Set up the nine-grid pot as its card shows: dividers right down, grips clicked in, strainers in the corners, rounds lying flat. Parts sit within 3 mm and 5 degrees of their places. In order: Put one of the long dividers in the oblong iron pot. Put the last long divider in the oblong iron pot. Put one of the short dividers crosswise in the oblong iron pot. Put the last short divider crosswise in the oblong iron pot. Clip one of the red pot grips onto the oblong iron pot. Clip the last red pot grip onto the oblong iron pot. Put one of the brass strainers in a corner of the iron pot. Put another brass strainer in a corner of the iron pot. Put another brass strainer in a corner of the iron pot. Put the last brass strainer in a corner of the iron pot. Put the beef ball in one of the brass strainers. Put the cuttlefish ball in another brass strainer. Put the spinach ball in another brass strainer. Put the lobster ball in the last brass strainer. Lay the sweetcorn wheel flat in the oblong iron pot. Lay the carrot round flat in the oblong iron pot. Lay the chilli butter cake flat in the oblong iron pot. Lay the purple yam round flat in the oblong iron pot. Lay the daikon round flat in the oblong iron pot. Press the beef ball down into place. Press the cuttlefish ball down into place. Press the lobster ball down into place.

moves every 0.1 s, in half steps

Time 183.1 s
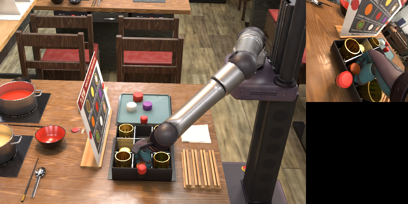C532 R496750546500600500443500582024t515519625i515573625m507544569r490541562l478539556e579655567

hold
hold
Rt501503500i500497500
Rt500501500i500499500
Rt500499500i500501500
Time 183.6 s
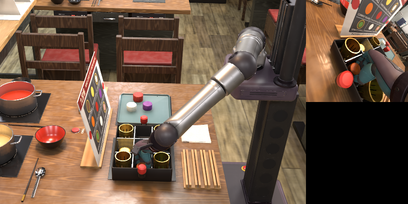C532 R496750546500600500443500582024t515519625i515573625m507544569r490541562l478539556e579655567

Rt500497500i500503500
Rt500496500i500503500
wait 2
R501498501
R501496501
R501478501
R501454501
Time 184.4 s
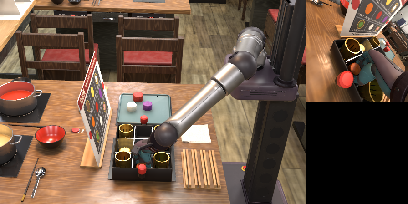C532 R496750546500600500443500582030t515515625i515576625m507544569r490541562l478539556e579655567

R501416504m500500501
R502392514t500496500i500506500m500500503r500500502l500500502
R500394545t500495500i500507500m500500504
R500416584r500500502
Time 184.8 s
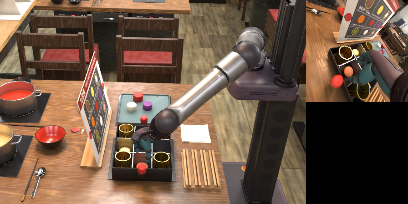C532 R496736547500600500443500582035t515512625i515581626m507544572r490541563l478539557e582644569

R498448617r500500502l501500502
R497474637m499500501e519438521
R497490647
R496496651r500499501l500500501
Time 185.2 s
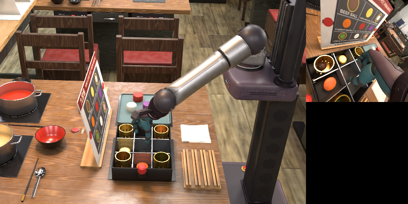C532 R495729564500600500443500582038t515510625i515583625m506544574r490541565l479539559e585632573

R497498653
R497498653
R497498653
R496498651500502500500
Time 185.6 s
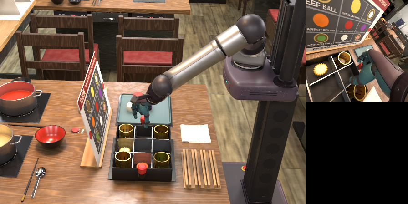C532 R493729592500600500443500582038t515510625i515583625m506544574r490540566l478539559e583625577

R496498651
R496498651
R497498653
R499498651
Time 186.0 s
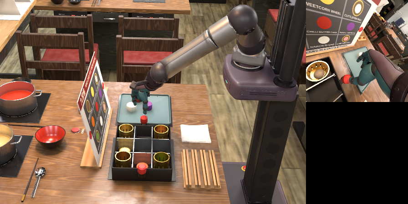C532 R492729616500600499443501582038t515510625i515583625m506544574r490540566l478539559e576620583

R496498651
R496498651
R496500651
R496498651
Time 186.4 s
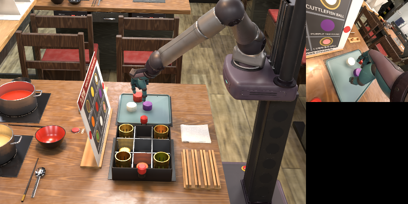C532 R490729640500600499443501582038t515510625i515583625m506544574r490540566l478539559e566616592

R497500650
R497504647
R499530627
R499556600
